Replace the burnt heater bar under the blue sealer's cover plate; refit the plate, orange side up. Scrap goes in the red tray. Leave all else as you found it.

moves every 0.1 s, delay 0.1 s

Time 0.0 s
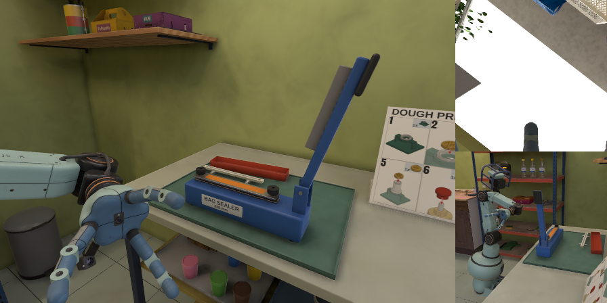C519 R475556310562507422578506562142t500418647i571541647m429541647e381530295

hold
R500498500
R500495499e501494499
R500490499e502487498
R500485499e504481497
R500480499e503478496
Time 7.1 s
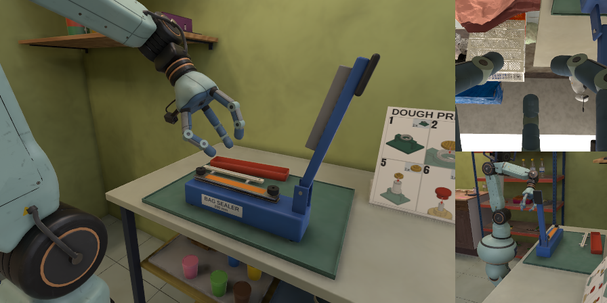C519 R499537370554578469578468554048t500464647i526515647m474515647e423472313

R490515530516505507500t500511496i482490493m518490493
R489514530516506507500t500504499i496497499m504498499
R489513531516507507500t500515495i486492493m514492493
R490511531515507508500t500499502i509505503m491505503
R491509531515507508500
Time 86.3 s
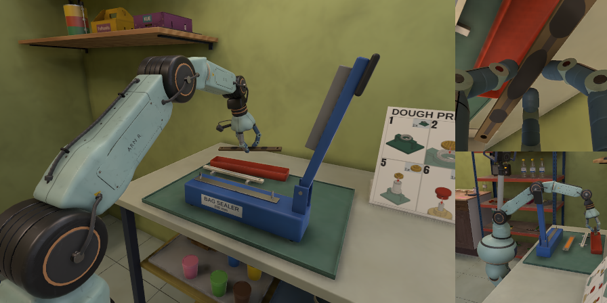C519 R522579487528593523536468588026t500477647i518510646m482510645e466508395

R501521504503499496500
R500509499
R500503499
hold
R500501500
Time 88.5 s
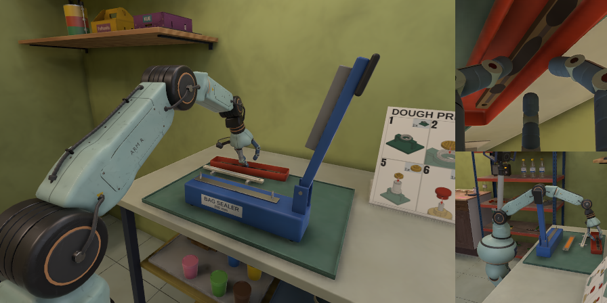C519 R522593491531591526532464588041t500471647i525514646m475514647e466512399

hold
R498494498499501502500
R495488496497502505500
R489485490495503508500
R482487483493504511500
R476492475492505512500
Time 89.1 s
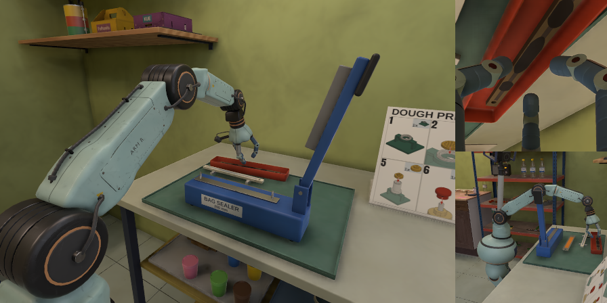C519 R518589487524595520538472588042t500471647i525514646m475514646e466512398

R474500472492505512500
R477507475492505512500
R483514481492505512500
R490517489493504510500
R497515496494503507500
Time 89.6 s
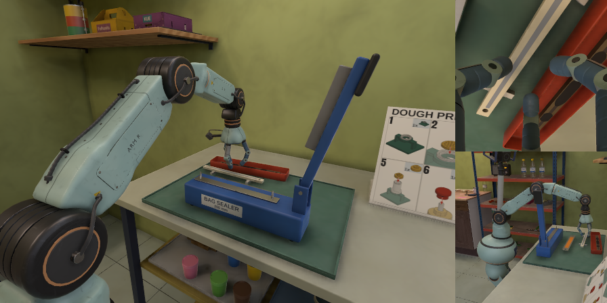C519 R506591474505600504550494587042t500471647i525514646m475514646e465508395

R499510499
hold
hold
hold
R500505500
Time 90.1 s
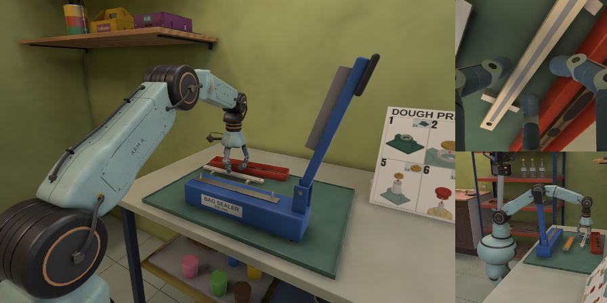C519 R506595474500600500551500586042t500471647i525514646m475514646e467512398

R500510501
R500512502
R499511502
R499507501
hold
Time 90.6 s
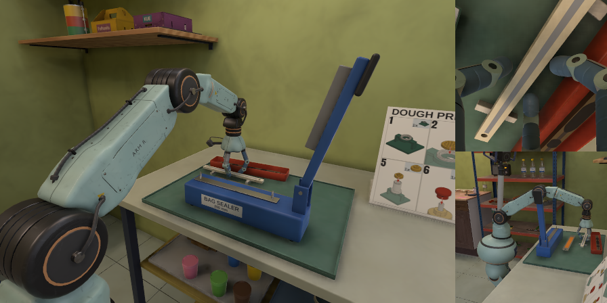C519 R505600474500600500551500586042t500471647i525514646m475514646e467514399

hold
Rt500505500i496498500m504498500
hold
Rt500505500i496498500m504498500
Rt500501500i499500500m501500500
Rt500504498i495497498m505497498
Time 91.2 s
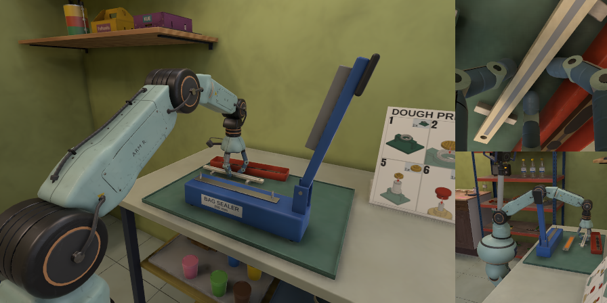C519 R506600474500600500551500586034t500476647i522513646m478513646e467514399

Rt500502500i498498500m502499500
Rt500503499i497498499m503498499
Rt500505498i495497498m505497498
hold
Rt500505498i495496498m505496498
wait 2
R500494500
R500487500
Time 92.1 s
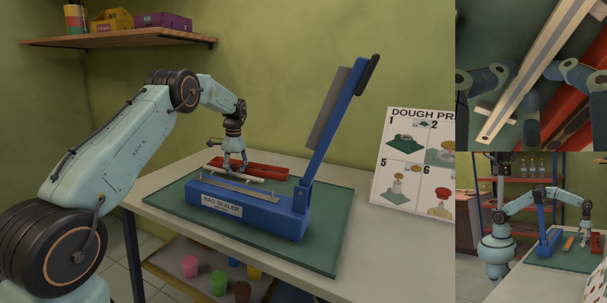C519 R505600474500600500551500586027t500478646i518511645m482511645e467514399

R500480499
R500474499
R500464499
R500456497
R500456487
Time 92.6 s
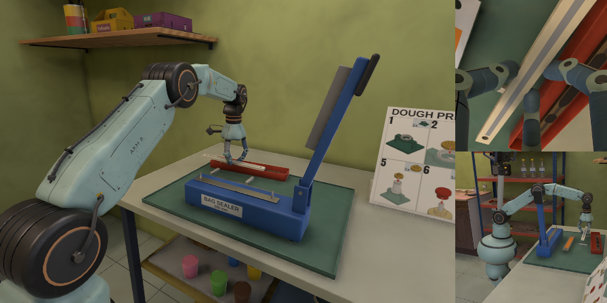C519 R506585474501600500551500586026t500478646i518511645m482511645e467511397

R499461476
R498474463
R499488454i497496499m503495499
R499497450
R499500451
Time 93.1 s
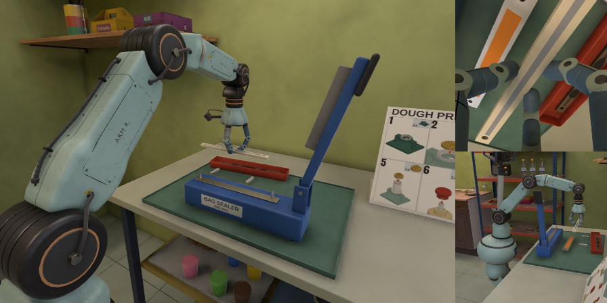C519 R506570456501600501551499586027t500478646i518511646m482511646e462495383

R499500450
R499500449499501500500
R499500450
R499500451
R499501453
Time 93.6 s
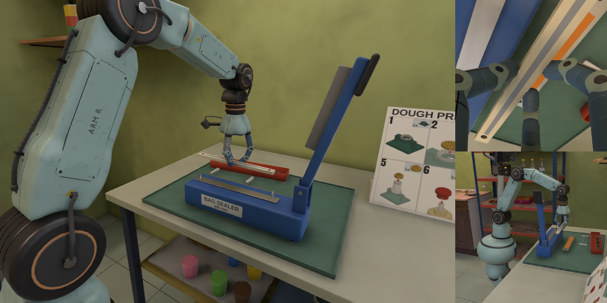C519 R506571428501600501552499585027t500478646i518511646m482510646e456481364

R499503458
R499508473
R500511488
R500508497
R500503500t500506498i498496498
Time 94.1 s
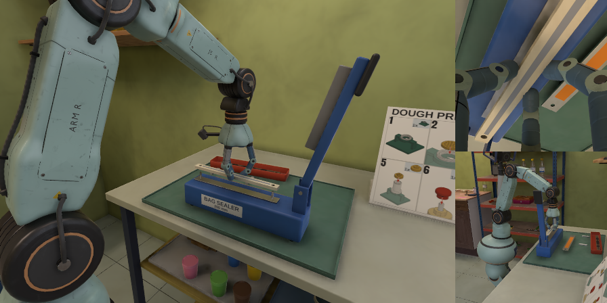C519 R506574413500600500552500585027t500478646i518511646m482510646e451476354

hold
hold
R500502501501499499500
R501504501501499498500
R500506500
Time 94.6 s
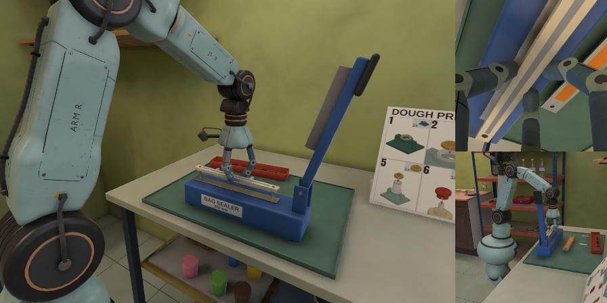C519 R506575413502600501551499586027t500478646i518510645m482510646e451476354

R500507500
R500508500501500500500
R500509500i499496499
R500510500
R500509500
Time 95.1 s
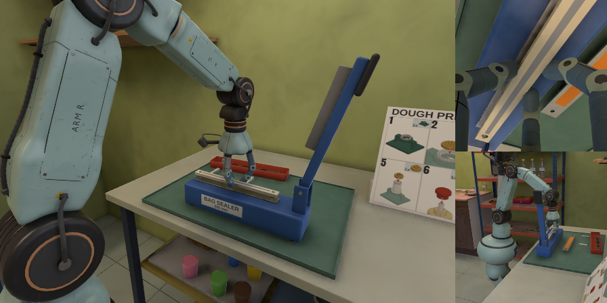C519 R506579413502600502551497586027t500478646i518510645m482510646e451476355

R500505500
R500502500
hold
hold
Rt500504498i499497499m502497498
Rt500501500i500499500m501499500
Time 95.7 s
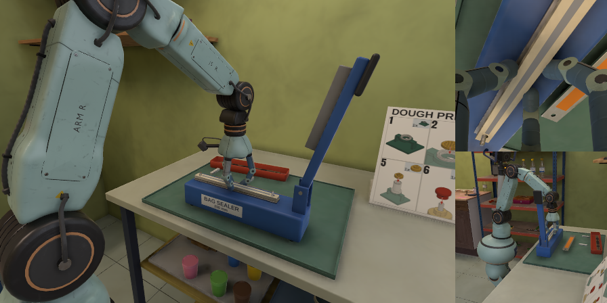C519 R506581413502600502551497586027t500477646i519510645m482510646e452477356

Rt500499500i501501500m499501500
Rt500497500i503502500m497502500
Rt500495500i505502500m495503500
Rt500494500i506503501m493504501
Rt500497500
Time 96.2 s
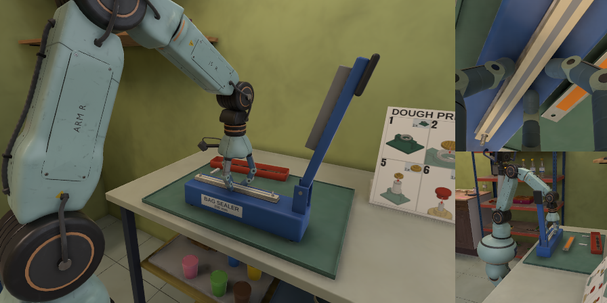C519 R506581413502600502551497586035t500473647i522512646m479512646e452477356

Rt500499500m497502500
Ri501501500
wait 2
R500493500t500488500i510506500m490506500
R501485503
R506483515t500491500
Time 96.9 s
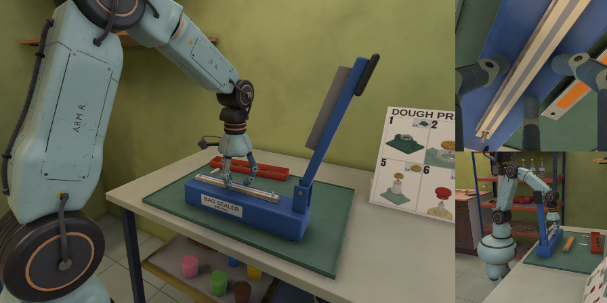C519 R506579413502600502551497586053t500464647i530517646m470517646e452476355

R512487530
R518493541499500501500
R520500546i501501500
R519510545500501501500
R517520540
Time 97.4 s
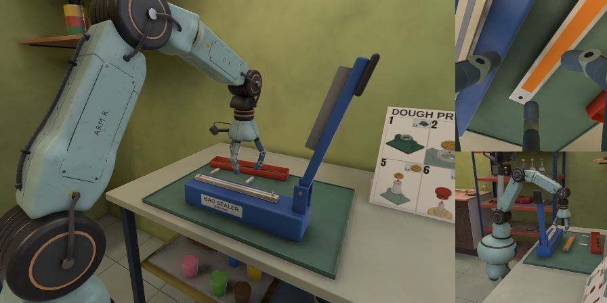C519 R513575432501600500551499586066t500459647i535520646m465521646e459482366

R511532527
R505539514500500500500
R502532504
R501522500
R500511499
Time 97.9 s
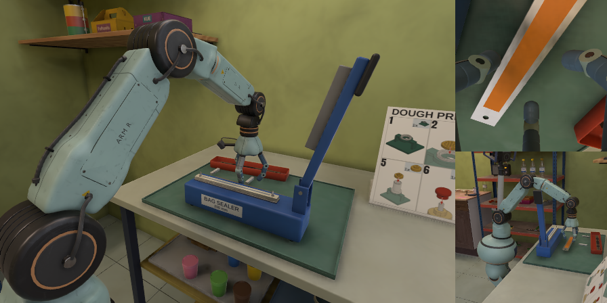C519 R517592442500600500552500585066t500459647i536520646m465521646e468494379

hold
R500500500
hold
R500501500
R500505500500501501500
R500509500
